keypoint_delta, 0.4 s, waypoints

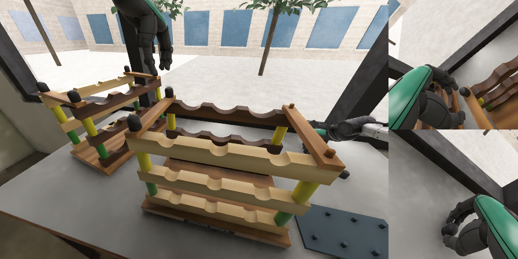R 518 422 460, 0 100 0, 29 0 96, 18, tips 15 30 124, 24 63 125, 6 63 125, -10 40 59, -21 40 54. L -86 62 364, 0 100 0, -31 0 -95, 40, tips 15 -19 124, 23 -74 125, 6 -74 125, -10 -40 66, -22 -39 59. Base. Head -1 20. Camera 1202, 0 56 83, 100 0 0

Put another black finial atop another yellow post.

R482454491504500515495501487t501514496i499494498m500493498r500501498l500502498 L500500500499500496501500504t500500500i500500500m500501500r500500499l500500500 B500500500
